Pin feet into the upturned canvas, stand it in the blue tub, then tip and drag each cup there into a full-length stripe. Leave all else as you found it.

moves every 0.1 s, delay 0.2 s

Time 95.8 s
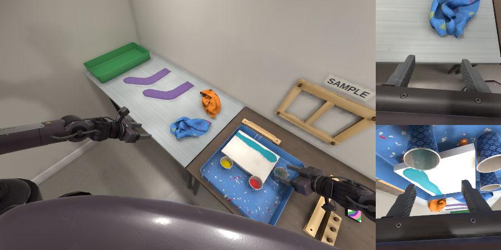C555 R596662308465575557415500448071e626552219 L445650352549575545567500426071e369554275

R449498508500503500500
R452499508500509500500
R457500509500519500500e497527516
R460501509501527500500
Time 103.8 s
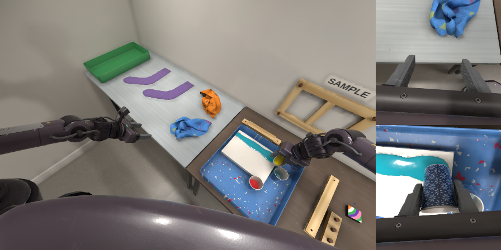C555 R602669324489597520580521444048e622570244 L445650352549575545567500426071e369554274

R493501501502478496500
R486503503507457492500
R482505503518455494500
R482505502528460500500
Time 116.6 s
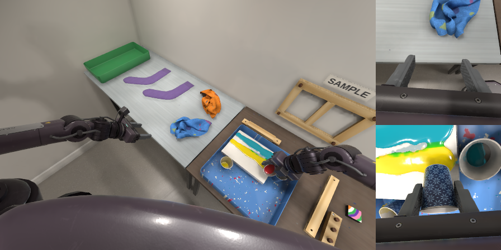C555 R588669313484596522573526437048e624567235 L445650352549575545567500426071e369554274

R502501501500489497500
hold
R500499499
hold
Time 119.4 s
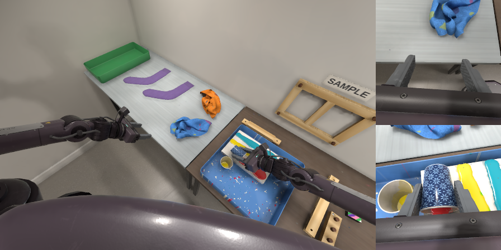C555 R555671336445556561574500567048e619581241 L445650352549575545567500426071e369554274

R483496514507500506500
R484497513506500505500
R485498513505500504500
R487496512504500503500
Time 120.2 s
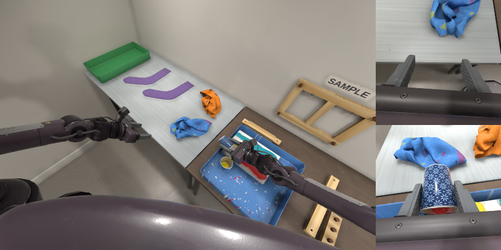C555 R542669348438538569574500567048e611592247 L445650352549575545567500426071e370554274

R499498501499500499500
R499498501492501495500
R500499501483503492500
R502503501471507489500
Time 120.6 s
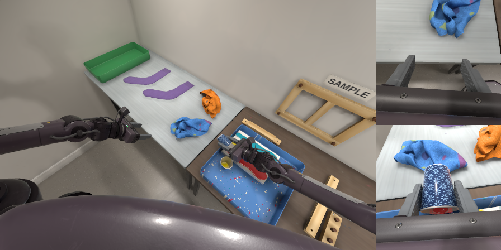C555 R540668350439540568575501567048e610593249 L445650352549575545567500426071e370554274

R506505500461513488500
R511498499458522488500
R516492498458529489500
R521491497462538492500
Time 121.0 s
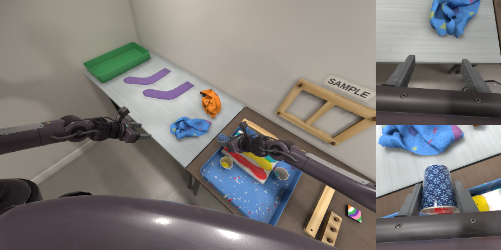C555 R542669350457576549585517550048e611587257 L445650352549575545567500426071e369554274

R524494495468545496500
R519498491480541500500
R510500487492532504500
R507501481499534507500
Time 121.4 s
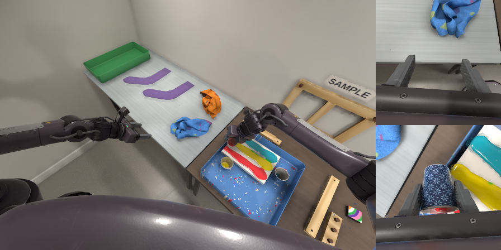C555 R551666349483597520597520485048e603585272 L445650352549575545567500426071e370554273

R509501477501543510500
R510501475502547512500
R510501475502548513500
R510501476502548513500
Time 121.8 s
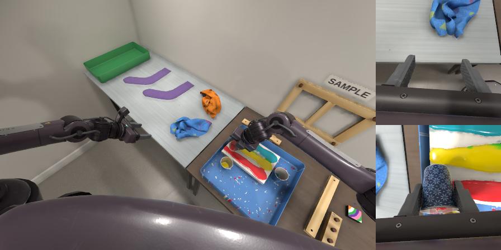C555 R554667341485595526570529434048e606588264 L445650352549575545567500426071e369554274

R511501476503548514500e512499464
R511501475504548514500
R511501474504548515500
R511501474505547515500
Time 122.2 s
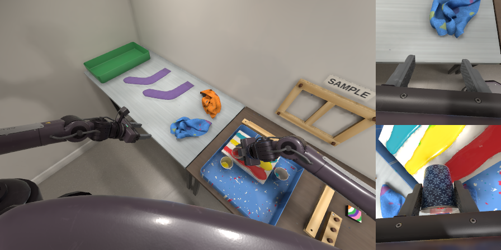C555 R559668331491591540502540408048e613590247 L445650352549575545567500426071e370554274

R512501475507546515500
R512501475509546516500
R512501474509546516500
R513502474510546516500e501497481
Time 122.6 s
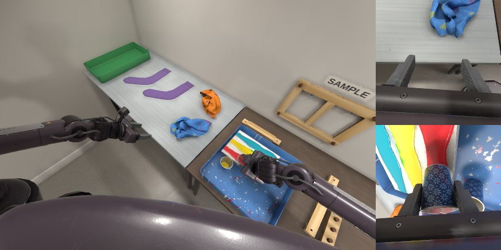C555 R563668320503586550434539436048e616588232 L445650352549575545567500426071e370554274

R513502474512545516500
R512503476513543515500
R512504477513540513500
R512509478513536511500
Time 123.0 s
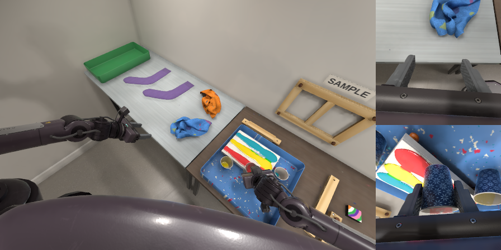C555 R568669309519581556403523501048e617586222 L445650352549575545567500426071e370554274

R511517481512531509500
R507522486509522507500
R504525493504511503500
R502522499
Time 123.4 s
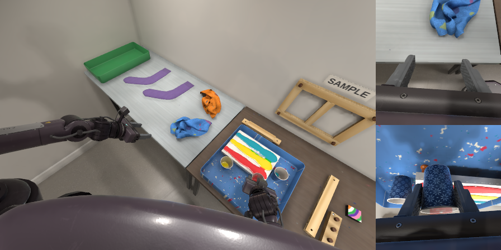C555 R573675300535575556414502551048e610595219 L445650353549575545567500426071e370554275

R500513501
R500506500500500500523
R500502499
hold
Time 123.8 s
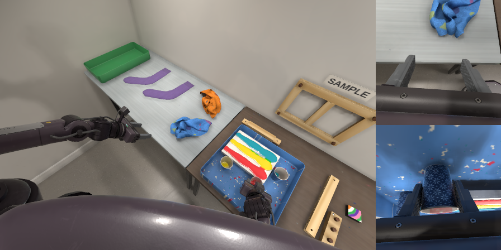C555 R573683299537575555417500556048e605600218 L445650353549575545567500426071e370554274

hold
hold
hold
R500496498
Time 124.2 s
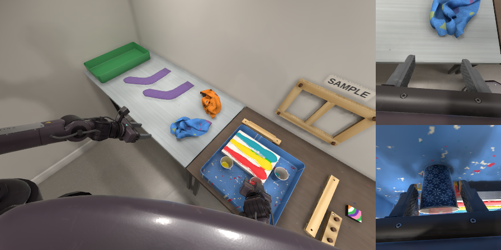C555 R573683299537575555417500556071e605600218 L445650353549575545567500426071e370554275

R499490496
R497481494e506493501
R495471492e507492502
R496462493501500500500
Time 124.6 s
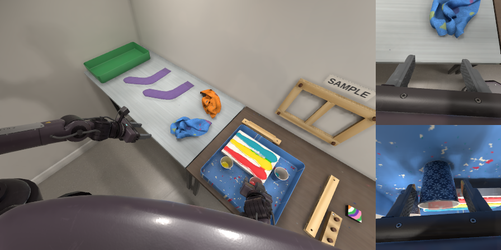C555 R573680298537575555417500556071e605600218 L445650352549575545567500426071e370554274

R500456498
R507455507
R516460521
R520468527500500500500
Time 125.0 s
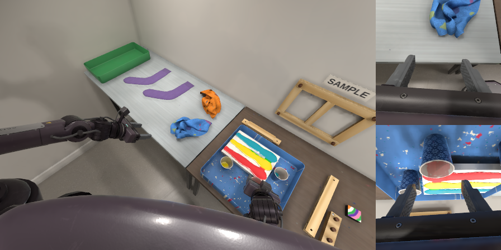C555 R572663297537575556417500555071e609596218 L445650353549575545567500426071e370555275

R517476523
R513482517
R511483515e504489486
R510483514e494502479
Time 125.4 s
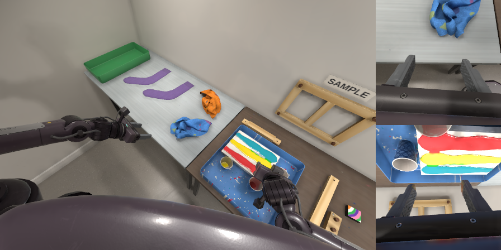C555 R579651307537575555417500556071e615587218 L445650352549575545567500426071e370555274

R510483515e481519473
R511485514
R509491508
hold
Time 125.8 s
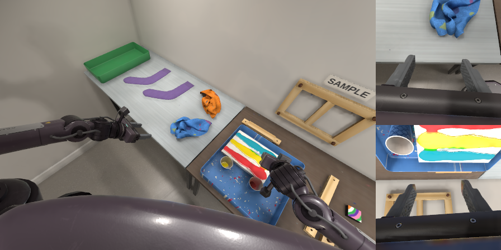C555 R584643314537575555417500556071e613587210 L445650352549575545567500426071e370554275

hold
hold
hold
R500499499
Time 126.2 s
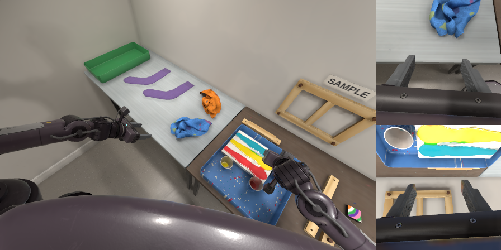C555 R586642316537575555417500555071e608592206 L445650353549575545567500426071e370554275

hold
hold
hold
hold
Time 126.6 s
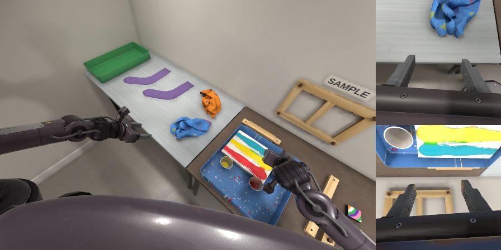C555 R585642316537575556417500555071e608592206 L445650352549575545567500426071e370554275

hold
hold
hold
hold
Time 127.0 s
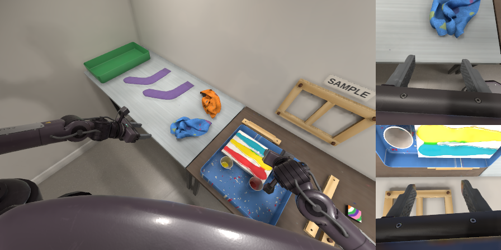C555 R585642316537575556417500555071e608592206 L445650352549575545567500426071e370554274

hold
hold
hold
hold
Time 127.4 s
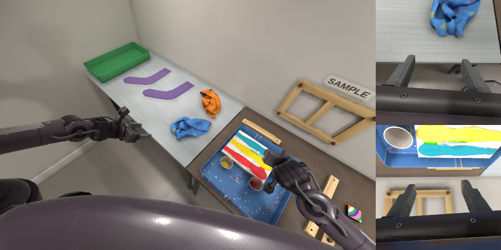C555 R585642316537575556417500555071e608592206 L445650352549575545567500426071e370554275

done
